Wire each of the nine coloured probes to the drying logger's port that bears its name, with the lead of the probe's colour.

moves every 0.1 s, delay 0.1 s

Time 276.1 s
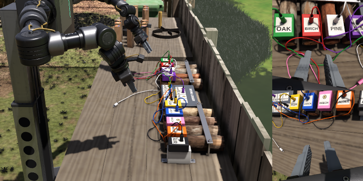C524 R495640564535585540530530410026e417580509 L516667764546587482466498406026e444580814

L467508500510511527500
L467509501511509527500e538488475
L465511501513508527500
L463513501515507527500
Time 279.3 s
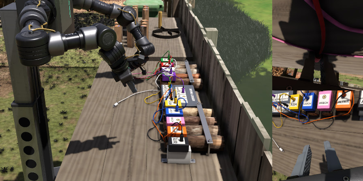C524 R495640564534585540530530410026e417580509 L474710768442574535449500414012e482608757

hold
L500497501
L500492501
L501483500
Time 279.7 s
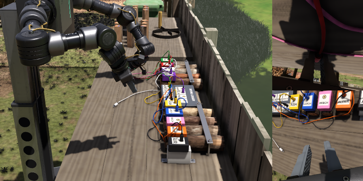C524 R495641564534585540530530410026e417580509 L474709768442574535448500414012e483607758

L502474498500499499500
L505463493500499496500
L510455487500499491500e505454522
L516450478500498486500e504444519
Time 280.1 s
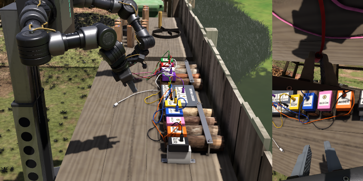C524 R495640564534585540530530410026e417580509 L476695766447578534449504414012e484594766

L521449470499497481500e502444516
L526455461498496476500
L529465457497496473500
L529475456496495471500
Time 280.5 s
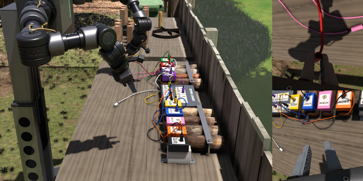C524 R495640564534585540530530410026e417580509 L486677751473591531457517412012e484574771

L528482459495494471500
L527486461494494471500
L526486463493494471500
L525486462491494471500
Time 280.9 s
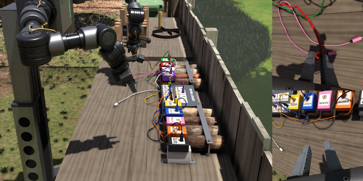C524 R495640564534585540530530410026e417580509 L498670735510597523473525407012e485569769

L525487461490495472500
L527488460489495473500e508500479
L531489458488495473500
L537492453487495473500
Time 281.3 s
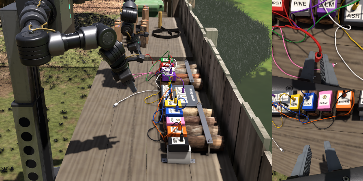C524 R495640564534585540530530410026e417580509 L509665719545589511489518402012e488569761

L542497448487496474500
L544504447488497477500
L543509452490498482500
L534509464493500488500
